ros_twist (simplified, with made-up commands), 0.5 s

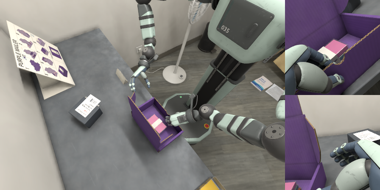R 446 -133 915, 21 86 -47, 98 -19 9, 68, tips 13 -1 104, 18 80 105, 4 80 105, -10 80 102. L 391 53 825, 5 -43 -90, -99 12 -11, 0, tips 13 -34 104, 18 -45 104, 6 -42 105, -9 -40 99. Base. Camera 651 198 1510, -27 -42 -86, -85 53 0

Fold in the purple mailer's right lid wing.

right_twist: {linear: {x: 0.154, y: -0.010, z: 0.000}, angular: {x: 0.24, y: 0.11, z: 0.04}}
right_gripper: {position: 0.068}
right_thumb: {thumb_x: 0.000, thumb_y: 0.000, thumb_z: 0.000}
right_index: {index_x: 0.000, index_y: 0.000, index_z: 0.000}
right_middle: {middle_x: 0.000, middle_y: 0.000, middle_z: 0.000}
right_ring: {ring_x: 0.000, ring_y: 0.000, ring_z: 0.000}
left_twist: {linear: {x: 0.000, y: -0.001, z: -0.002}, angular: {x: 0.00, y: 0.00, z: 0.00}}
left_gripper: {position: 0.000}
left_thumb: {thumb_x: 0.000, thumb_y: 0.000, thumb_z: 0.000}
left_index: {index_x: 0.000, index_y: 0.000, index_z: 0.000}
left_middle: {middle_x: 0.000, middle_y: 0.000, middle_z: 0.000}
left_ring: {ring_x: -0.001, ring_y: -0.003, ring_z: 0.000}
cmd_vel: {linear: {x: 0.000, y: 0.000}, angular: {z: 0.000}}
